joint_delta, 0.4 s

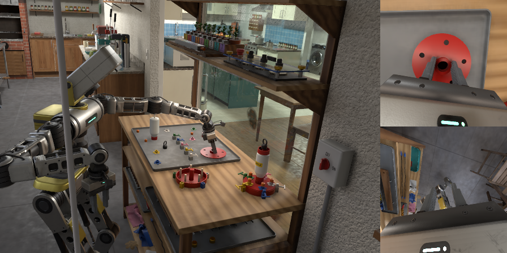R joints 99 93 -95 130 -88 93 -113, 298 -361 101, 0 0 -100, -50 -87 0, 37. L joints 85 35 -95 38 -91 65 18, 653 396 33, 29 7 -95, 23 -97 0, 36. Torso joints 419. Base. Camera 736 -1314 796, -12 93 -35, 99 15 5

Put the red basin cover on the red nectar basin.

R494501493501492490500500 L563561496751481561545490 T506 B500500500
